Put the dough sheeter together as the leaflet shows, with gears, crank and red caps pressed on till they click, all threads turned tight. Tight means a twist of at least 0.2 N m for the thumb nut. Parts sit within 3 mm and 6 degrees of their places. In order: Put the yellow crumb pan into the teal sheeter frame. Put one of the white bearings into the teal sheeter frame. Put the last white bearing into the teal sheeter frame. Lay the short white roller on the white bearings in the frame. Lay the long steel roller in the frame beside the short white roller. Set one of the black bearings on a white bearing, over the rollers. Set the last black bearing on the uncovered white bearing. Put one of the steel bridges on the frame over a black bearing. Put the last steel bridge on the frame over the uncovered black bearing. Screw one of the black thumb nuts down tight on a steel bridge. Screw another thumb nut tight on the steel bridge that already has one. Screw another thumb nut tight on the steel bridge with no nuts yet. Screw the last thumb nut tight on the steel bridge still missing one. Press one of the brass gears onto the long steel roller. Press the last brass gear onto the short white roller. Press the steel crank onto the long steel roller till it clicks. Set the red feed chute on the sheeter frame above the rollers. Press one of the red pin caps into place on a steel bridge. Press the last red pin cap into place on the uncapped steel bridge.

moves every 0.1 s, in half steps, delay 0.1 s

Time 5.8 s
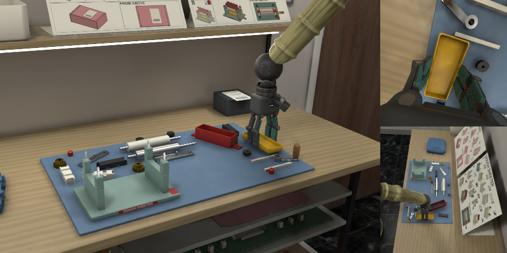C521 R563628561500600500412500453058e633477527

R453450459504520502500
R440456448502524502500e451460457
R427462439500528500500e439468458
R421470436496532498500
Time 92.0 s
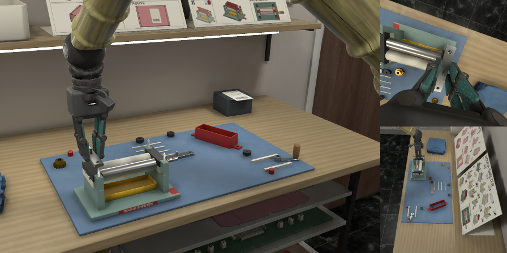C521 R447600470500600499413499451020e505472392

R500508498
R500510500
R502510500
R502510500
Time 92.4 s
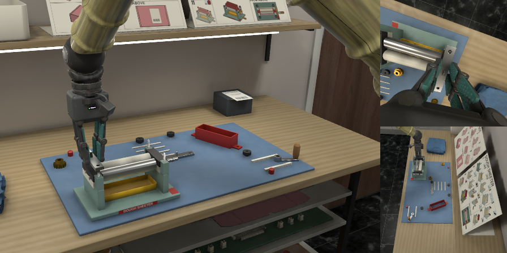C521 R447602470500600500413500450020e504473392

R502508498
R500508498e492510497
R500510500
R502512500
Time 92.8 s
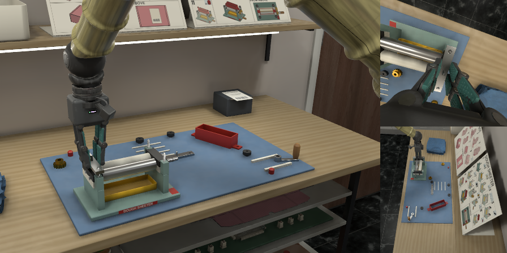C521 R447604470500600500413500450020e503474392

R502510500
hold
R500500498500500500510
hold
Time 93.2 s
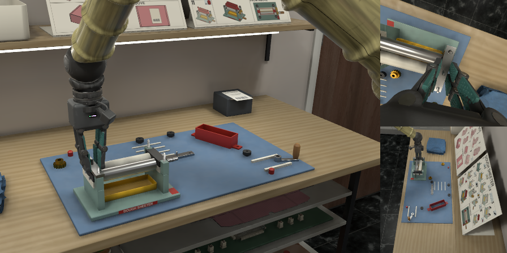C521 R447607470500600500413500451020e502475393

hold
hold
R502498500
hold
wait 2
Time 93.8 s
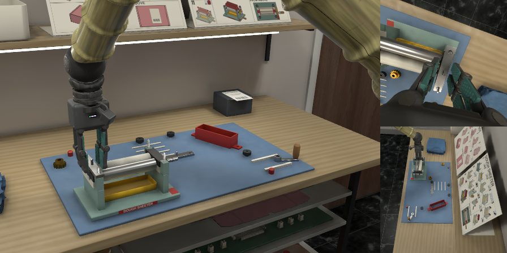C521 R447607470500600500413500450030e502475393

R500476498
R502454502
R516450514500492500500
R532464533500480500504
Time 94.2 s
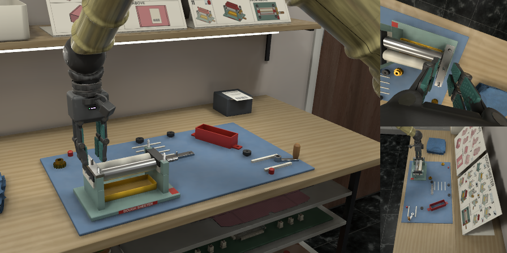C521 R447601471500600500413500450030e504473392

R548480557498470500500e526468556
R562492576498462498508
R572496589500452498500
R577496596500444500505
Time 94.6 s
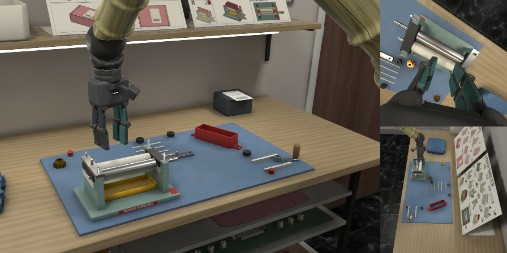C521 R458597484500600499428499430039e510466403

R581500598498440500500
R581504598498438500505e555478617
R579514598500436500500
R575526597502434500504
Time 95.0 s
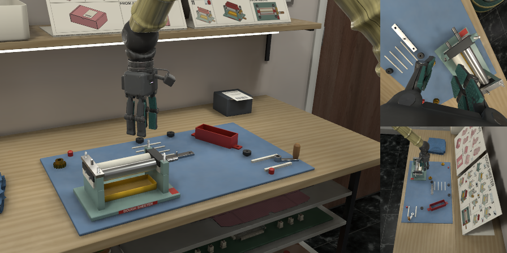C521 R475598505501600498466498406049e521459428

R574540593502434500500
R572552589502434502500
R571558585502438502500
R569560583502442502500
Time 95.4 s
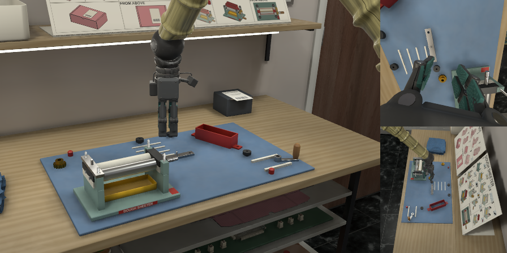C521 R490608525500600498514498401054e534461455

R560556572502452502500
R550552559502462500500
R534544537502476500500
R518536518502486500500
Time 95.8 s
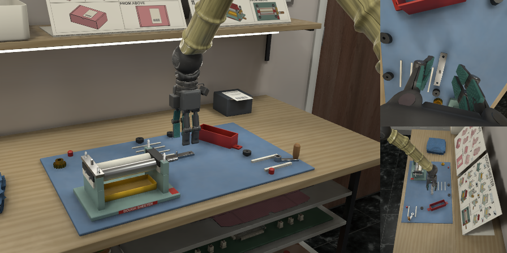C521 R501619539500600499544499410054e545468476

R508518503
hold
hold
hold
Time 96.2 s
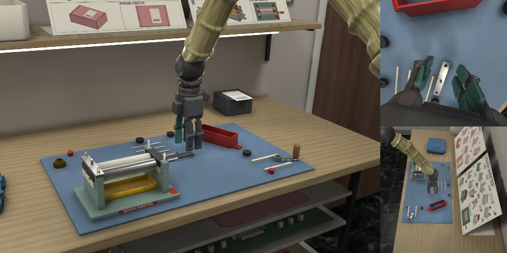C521 R503625543500600499550499413054e547470479

R503506490502500500481e486530518
R501524492e481546530
R501532494e482554538
R500530496
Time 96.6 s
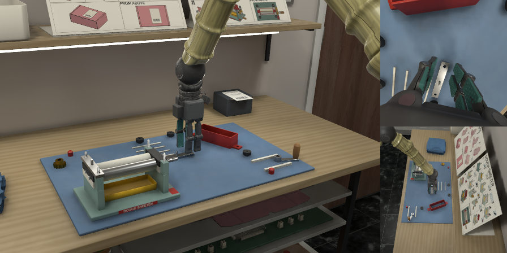C521 R504628542500600500549500413034e545470477

R500522500
R500514502
hold
hold
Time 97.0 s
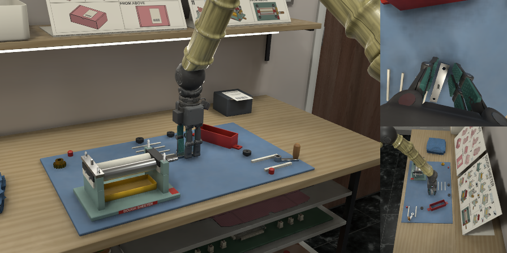C521 R504631542500600500549500413035e544473480

hold
R500504500500500500476
hold
hold
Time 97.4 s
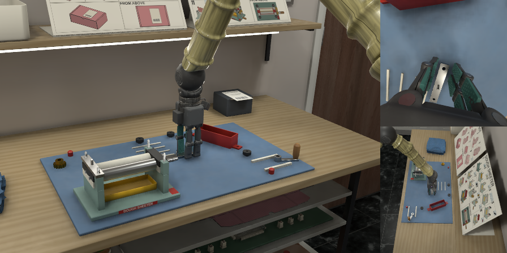C521 R504632541500600500549500413030e543475481

hold
hold
hold
R498486498500504500500
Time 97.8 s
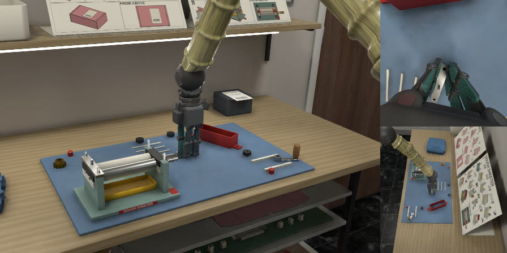C521 R504632541500600500549500413020e543476481

R497468492500508502500
R494458481500516502500
R492454463500526500500
R487448435500542500500
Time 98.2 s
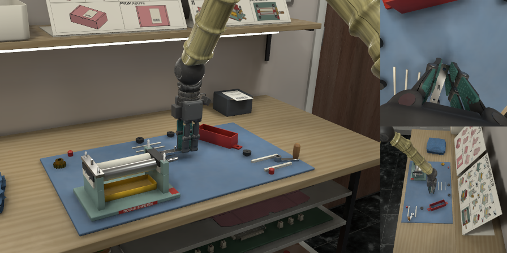C521 R503627540499600500544500410020e544472478

R481438412500558500500
R479430396500570500500
R478430390500578500500
R478432390500580502500e444480387
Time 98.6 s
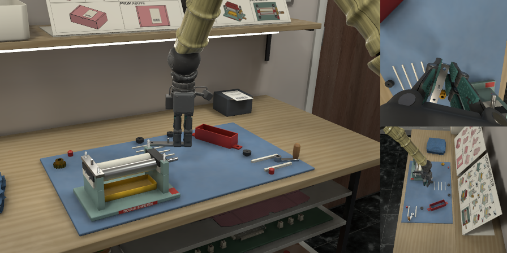C521 R498614523500600500498500400020e537459457

R476436392500580502500e444492387
R473438396500580502500
R471446400500576502500
R471460415498566500500
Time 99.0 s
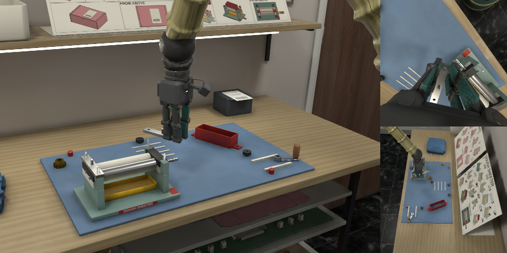C521 R494600499499600502442501419020e529452425

R471480431496554498500
R473502457494542499500
R481516470494532499500
R490518477496518500500
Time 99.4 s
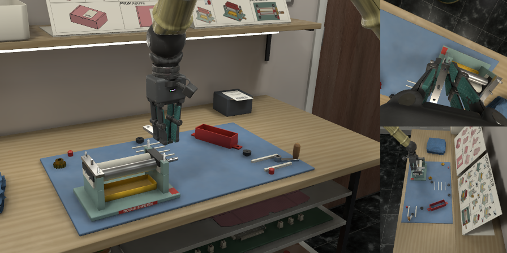C521 R488596485500600500416500446020e522454404

R498520482500508502500e484514502
R501516492
hold
R501504506
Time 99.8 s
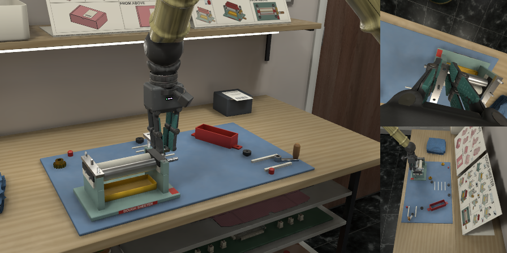C521 R488599481500600500413500451020e519457402

hold
hold
hold
R500496498
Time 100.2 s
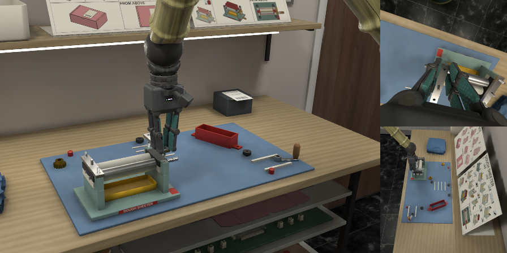C521 R488600482500600500413500451020e518457403

hold
R502496498
hold
hold
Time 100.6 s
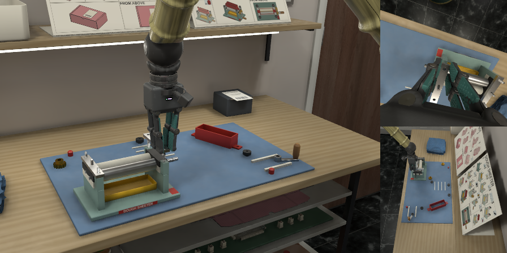C521 R488600482500600500413500451020e519457403

hold
R500500500
R502502498
R502506498
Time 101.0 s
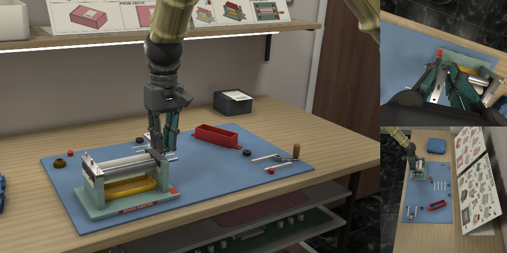C521 R488600482500600500413500451020e519457403

R500508500
R500508500
R500508498
R502508498
